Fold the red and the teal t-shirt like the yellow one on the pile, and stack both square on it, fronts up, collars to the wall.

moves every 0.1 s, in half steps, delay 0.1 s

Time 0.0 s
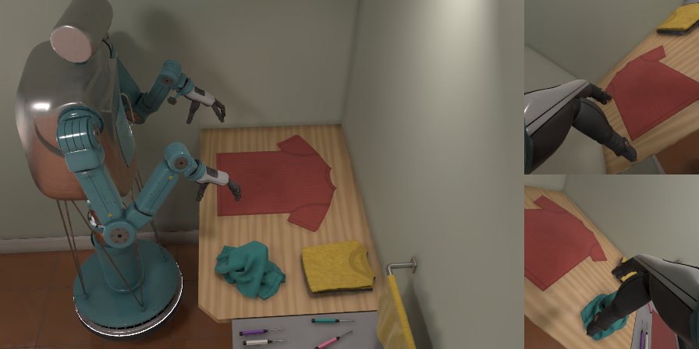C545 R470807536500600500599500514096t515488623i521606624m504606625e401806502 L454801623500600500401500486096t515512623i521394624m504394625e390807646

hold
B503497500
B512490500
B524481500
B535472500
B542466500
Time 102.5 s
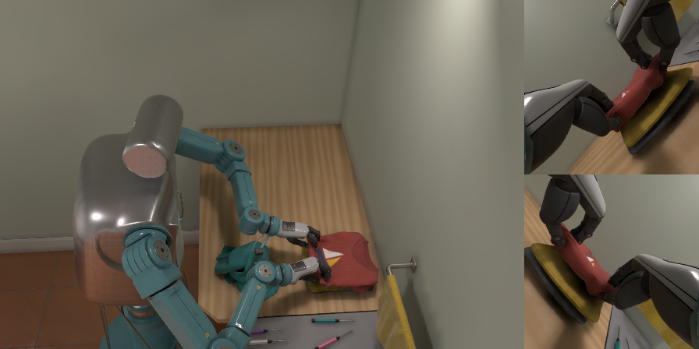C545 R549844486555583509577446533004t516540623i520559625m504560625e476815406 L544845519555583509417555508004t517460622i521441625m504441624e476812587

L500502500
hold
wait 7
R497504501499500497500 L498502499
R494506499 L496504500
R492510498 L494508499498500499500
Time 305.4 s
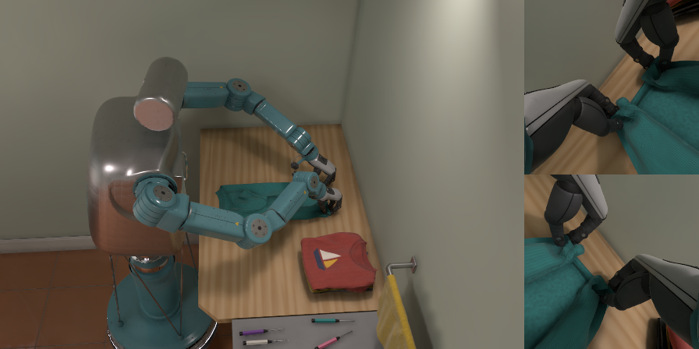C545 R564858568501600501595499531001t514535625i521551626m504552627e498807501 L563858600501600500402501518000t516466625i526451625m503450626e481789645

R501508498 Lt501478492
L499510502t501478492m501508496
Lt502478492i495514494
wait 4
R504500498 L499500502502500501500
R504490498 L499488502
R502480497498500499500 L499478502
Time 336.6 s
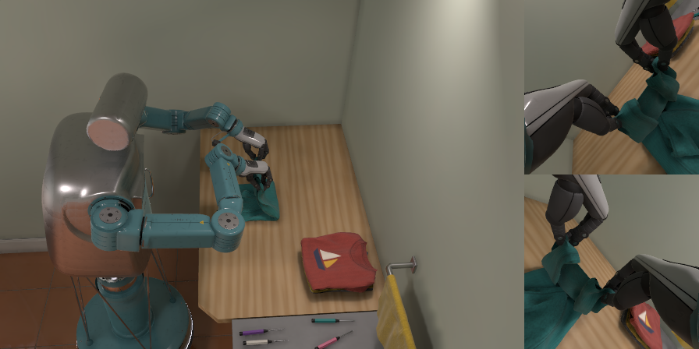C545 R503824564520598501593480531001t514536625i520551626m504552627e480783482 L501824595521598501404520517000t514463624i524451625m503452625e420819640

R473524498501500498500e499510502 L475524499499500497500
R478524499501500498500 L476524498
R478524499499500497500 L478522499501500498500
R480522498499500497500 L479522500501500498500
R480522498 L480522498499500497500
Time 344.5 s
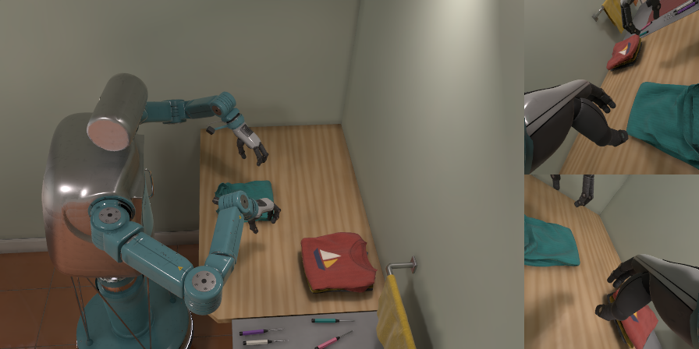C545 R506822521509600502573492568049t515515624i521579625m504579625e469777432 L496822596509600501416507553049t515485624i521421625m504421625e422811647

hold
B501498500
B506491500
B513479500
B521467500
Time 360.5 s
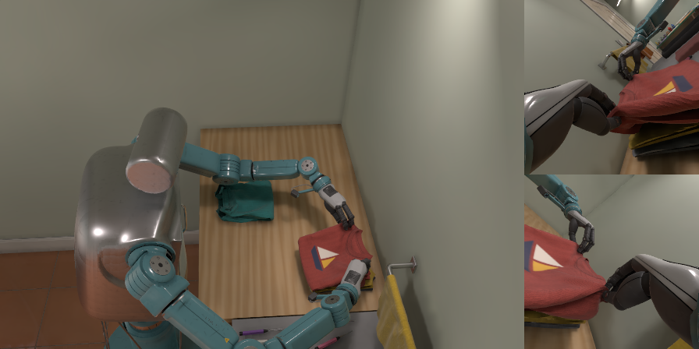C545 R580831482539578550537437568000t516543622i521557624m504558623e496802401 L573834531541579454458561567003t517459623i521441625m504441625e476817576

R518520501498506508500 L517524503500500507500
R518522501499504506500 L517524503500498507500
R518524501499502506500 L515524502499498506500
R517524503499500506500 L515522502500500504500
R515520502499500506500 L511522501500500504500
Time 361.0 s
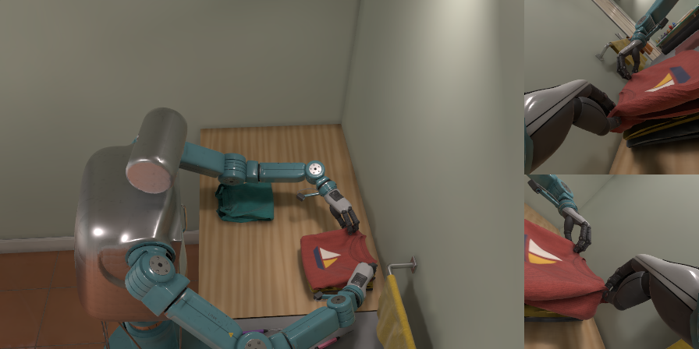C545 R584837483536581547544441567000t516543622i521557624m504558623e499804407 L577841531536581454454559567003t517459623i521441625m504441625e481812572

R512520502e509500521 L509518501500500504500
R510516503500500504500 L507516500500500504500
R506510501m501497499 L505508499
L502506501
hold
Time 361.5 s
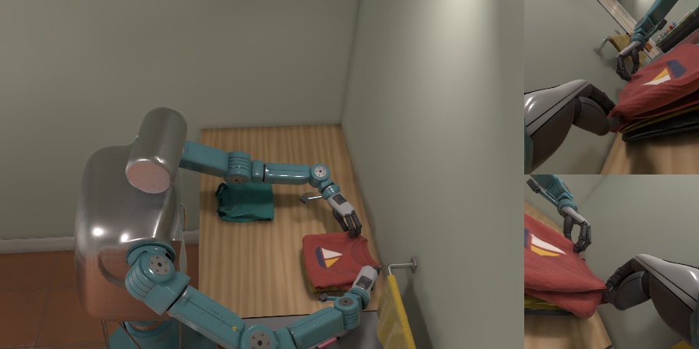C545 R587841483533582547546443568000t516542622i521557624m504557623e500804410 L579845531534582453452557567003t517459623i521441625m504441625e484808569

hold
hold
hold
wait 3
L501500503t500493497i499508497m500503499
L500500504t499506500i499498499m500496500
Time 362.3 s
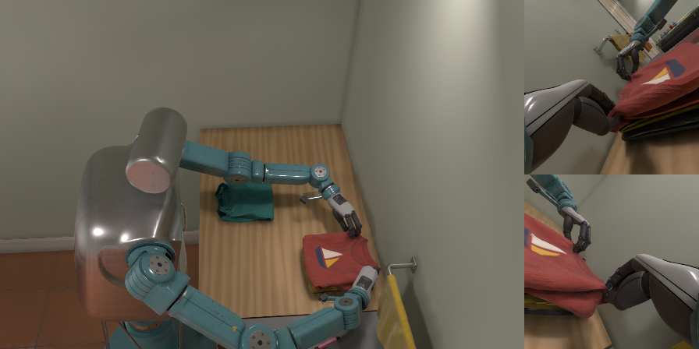C545 R587841483533582547546443568000t516542622i521557624m505557623e500804410 L579845532534582454452557567003t517459623i521441625m504441625e484808569

L497500505t499509501i500498500m500497500
L496500507t499515502i500491501m500492501
L494498510t499511502i500495501m500496501
L493494512t500510501i500492500m500493500
L490494513t500502500i500498500m500498500
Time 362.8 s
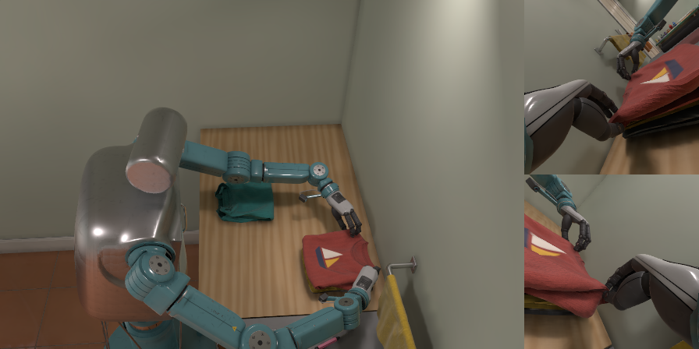C545 R587841483533582547546443568000t516542622i521557624m505557623e500804410 L578844534534582454452557567025t515474624i521433625m504433625e483809571

L490490513t500505500i500494500m500494500
L490486513t500508500i500492500m500492500
L491486508
L493488505t500505500
L496492502
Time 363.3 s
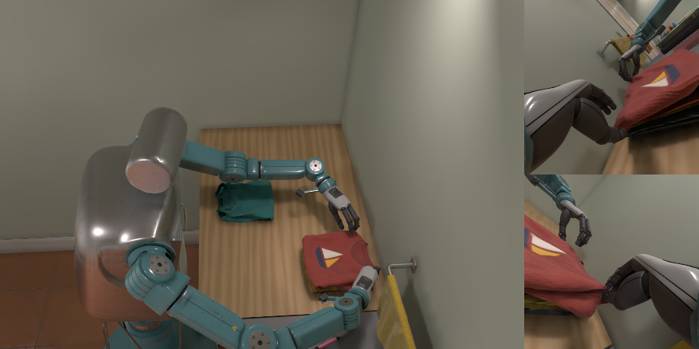C545 R587841483533582547546443568000t516542622i521557624m505557623e500804410 L575841536534582454452557567043t515482624i521424625m504424625e480812575

hold
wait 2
L495498497502500501500
L489498496505502503500t500499500i500501500m500501500
L486498497506504506500
L487498495508504507500i500500501m501500500
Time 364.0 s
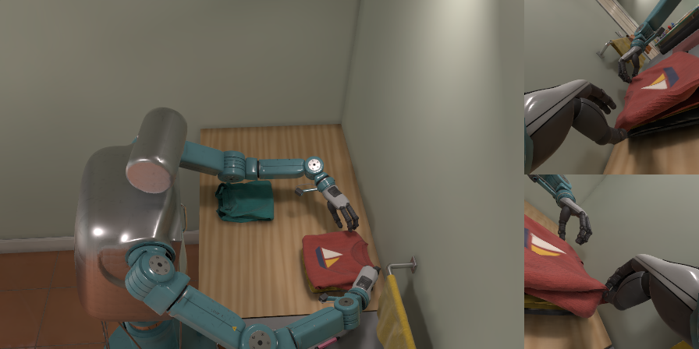C545 R587841483533582547546443568000t516542622i521557624m505557623e500804410 L574841536532583455452555568043t515482624i521424625m504424625e479813577

L490498494508502507500i500501500m500501500
L491498492509504505500m501500500
L493498492510504506500t500499500m500501500
L497498489509504508500m500499500
L500502488506502506500t500495500i500503500m500501500
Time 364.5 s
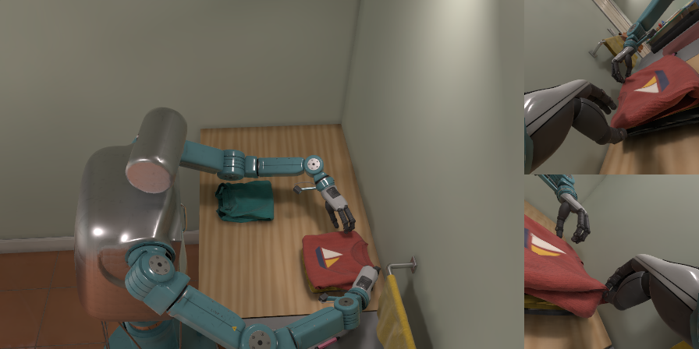C545 R587841483533582547546443568000t516542622i521557624m505557623e500804410 L571840534526588461451547574041t515481624i521425625m505425625e479812577

L502508488503502502500t500498500i500501500m500502500
L505516487t500495500i500503500
L505518487t500501500i500499500
L505514491i500499500
L502506497i500499500
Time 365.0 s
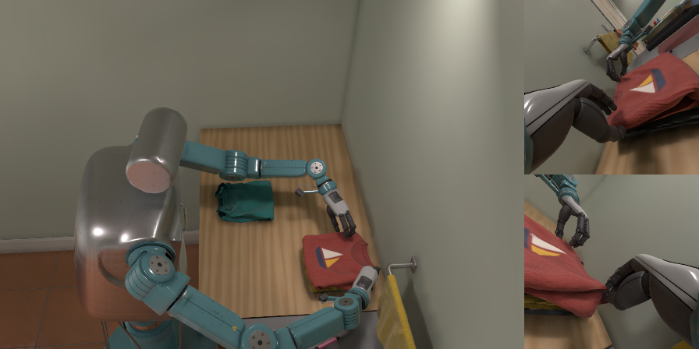C545 R587841483533582547546443568000t516542622i521557624m505557623e500804410 L572844531524590463452544576036t515478624i521427625m504427625e481811574

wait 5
Lt500499500
Lt501493499i500504500m500502500
Lt500499500i500501500m499500500
Lt500493499i500505500m500502500
Lt500501500i500501500m500501500
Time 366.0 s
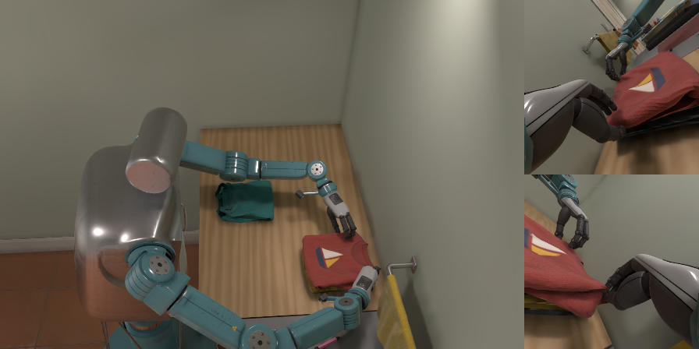C545 R587841483533582547546443568000t516542622i521557624m505557623e500804410 L572844531524590463452544576031t515475624i521430625m504428625e481811574

Lt500499500
Lt500493499i500505499m500503500
Lt500500501i500501500
Lt500496499i500504499
Lt500503500i500499500
Lt500501500
Lt500496500i500502500m500501500
L501500498t501488498i500507499m500504499
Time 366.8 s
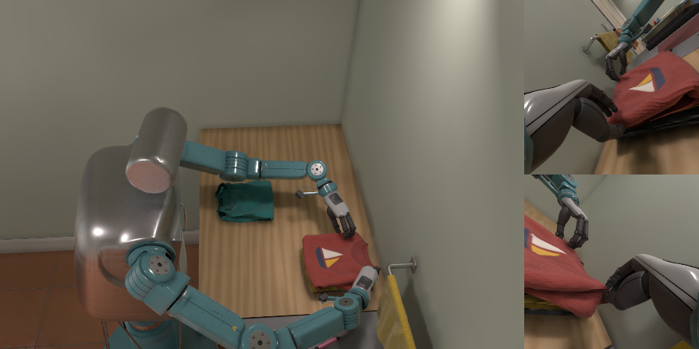C545 R587841483533582547546443568000t516542622i521557624m505557623e500804410 L572844531524590463452544576026t515473624i521433625m504431625e481811574

Lt502482495i500511497m500505498
Lt500503501i500498501m500499501
Lt499501501i500499501m500500501
Lt500498500i500501500m500502500
Lt501486496i500509497m500506498
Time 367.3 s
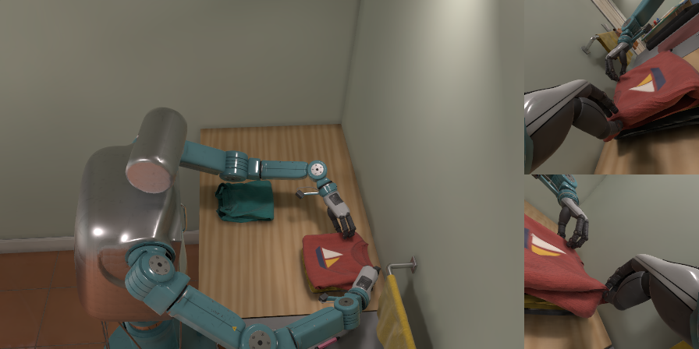C545 R587841483533582547546443568000t516542622i521557624m505557623e500804410 L572844531524590463452544576014t516465623i521437625m504434625e481811574

Lt501489497i500508498
Lt501491497i500507498m500505499
Lt500493497
Lt500492497i499507498m500504499
hold
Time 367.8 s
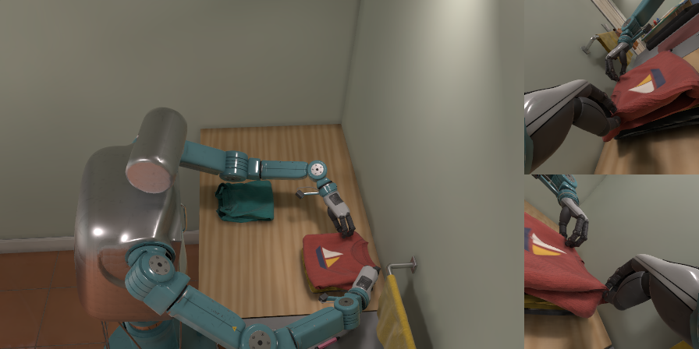C545 R587841483533582547546443568000t516542622i521557624m505557623e500804410 L572844531524590463452544576001t516458621i521442624m504440623e481811574

hold
Lt501491497i500508498m500503500
hold
hold
Lt501490496i499509497m500503499
Lt501489496m500504499
hold
hold
Li500510497
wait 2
Lt501488495i499510496m500504498
R498498499 L500496500
R496490500501500498500 L497490498
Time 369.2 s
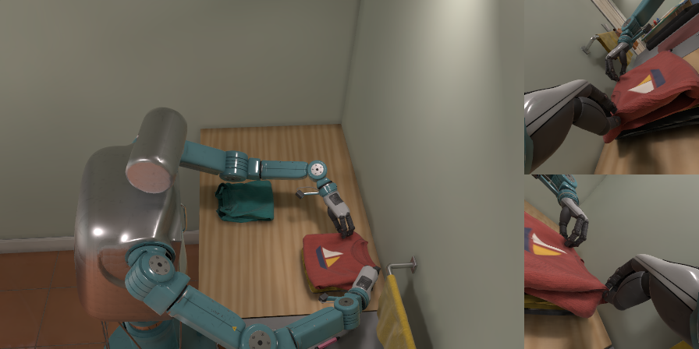C545 R587841483533582547546443568000t516542622i521557624m505557623e500804410 L572844531524590463452544576000t516458622i521443625m504443624e481811574

R494484499502500497500 L494486499501500498500
R492480498500500496500 L491482499500500496500
R489478499500500496500 L491480499501500494500
R488474498501498494500 L491478499501500494500
R485472498501496494500 L488476498501500494500
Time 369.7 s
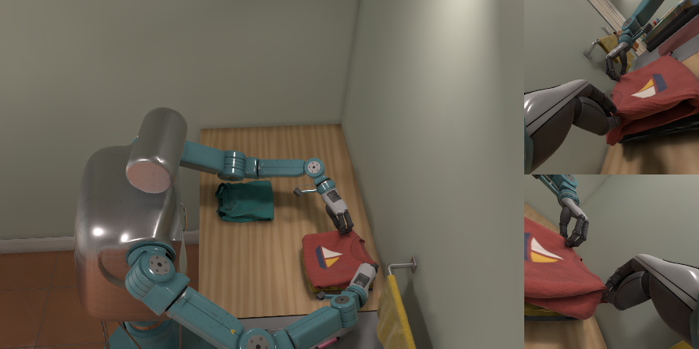C545 R584836483536580548543440568000t516542622i521557624m505557623e499802405 L570839531527589464453545576000t516458622i521443625m504444624e478813577

R483474497501496494500 L486476497501500494500
R485474498501494494500 L487478499501500494500
R485478498501494494500 L487478499500500493500e488506521
R486480497501494494500 L487480499499500495500
R486484497501494494500 L487484499500500496500
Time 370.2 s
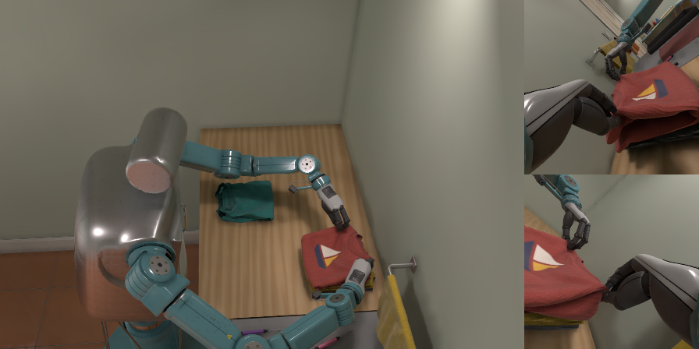C545 R580829482538578550537438569000t516542622i521557624m505557623e497801401 L567833530533588464456547576000t516458622i521443625m504444624e475815582

R489486499500494496500 L490488497500500496500
R494492499
L500498500
hold
hold
hold
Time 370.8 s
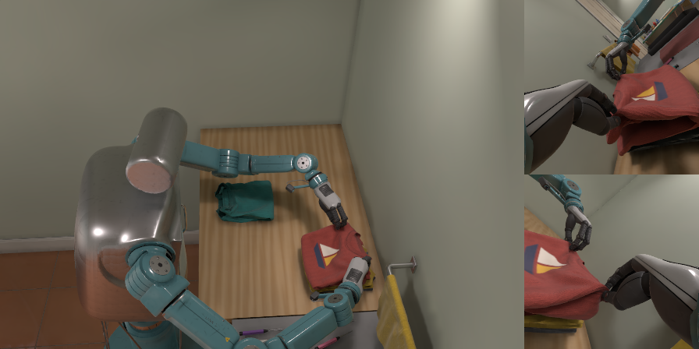C545 R579827482538577551534437570000t516542622i521557624m505557623e496801399 L566831530534587464457548576000t516458622i521443625m504444624e474816583

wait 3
R494492499499498497500 L494494499501500498500
R485484498499496495500 L487486499502500497500
R479478497500494493500 L482482499501500494500
R476478498500494493500 L482482499502500492500
R477478496500494493500 L480482498501500491500
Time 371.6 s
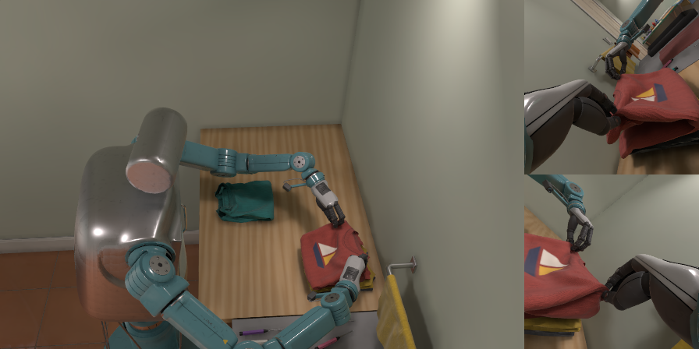C545 R575824482540575552528436571000t516543622i521557624m505557623e494800396 L563828530538586466459549577000t516458622i521443625m504444624e471817585

R474476497500492493500 L479480497500500493500
R470474497500492493500e488488477 L476480498501500491500
R468474496501492491500e488488477 L474480497502500492500
R468474496501490491500 L472480496502502492500
R466476495501490491500 L472478496501502489500
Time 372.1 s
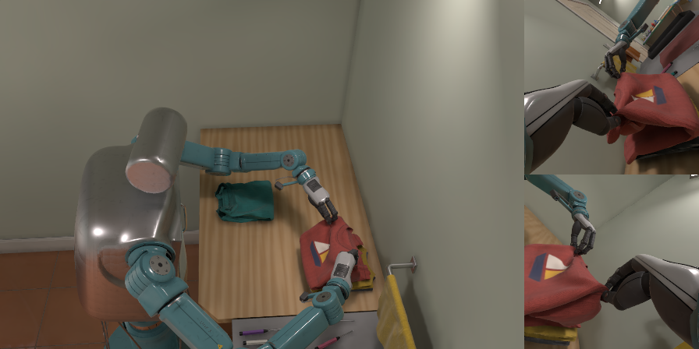C545 R568817480542573555518434573000t516543622i521557624m505557623e491798390 L557823529544583467463551577000t516458622i521443625m504444624e467819589

R464474495499490490500 L470480497501504489500
R460474493499490490500 L467478497503506490500
R459472495499490490500 L467478497503506490500
R457474494499490490500i499490496 L466478495503506490500
R457476494497492489500 L466480495503508490500
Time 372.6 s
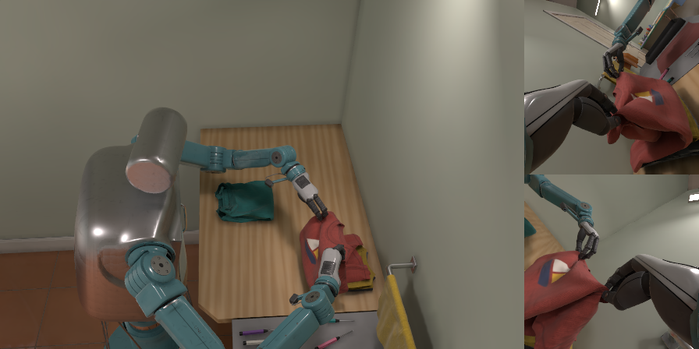C545 R557810479543569558506434575000t516543622i521557624m505557623e486796384 L548817528551579466471552580000t516458622i521443625m504444624e462821593

R456480493497492489500 L464484495503508490500
R457484494500490488500 L465490496503508490500
R457490494499490490500 L465494496503506490500
R459498495498490492500e479494481 L466498495504506493500
R459502495498490492500 L468502496504506493500
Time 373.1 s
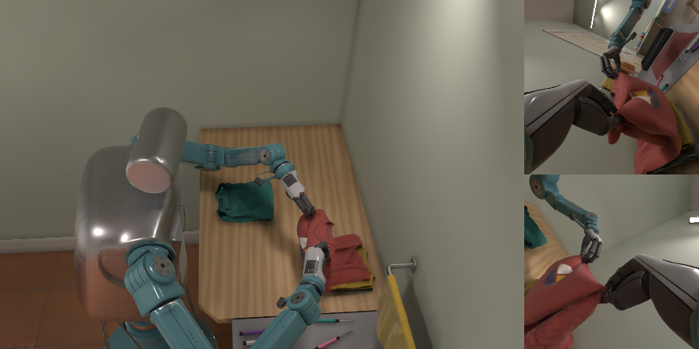C545 R546806478545566560494436576000t516543622i520557624m505557623e480794378 L539814526555576466480552583000t516458622i521443625m504444624e456822596

R462508494498492492500 L470508497504506493500
R464512495497492494500 L471510497504506493500
R465514496497492494500 L472512496503506495500
R466516495497492494500 L472514496503506495500
R469520494497492494500 L474516497505506496500
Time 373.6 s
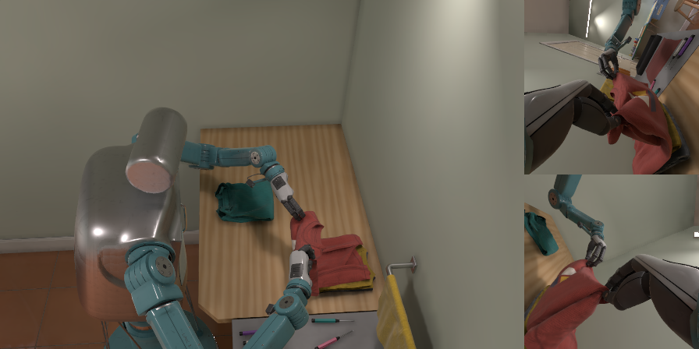C545 R537809476545565561484438577000t516543622i520557624m505557623e474795375 L532817525558574465488550586000t516458622i521443625m504444624e451823599

R472520496499494495500 L476516498505506496500
R474522497498494496500 L479518497502504497500
R477520496498494496500 L481516496502504497500
R485512498 L489510499
L496504500
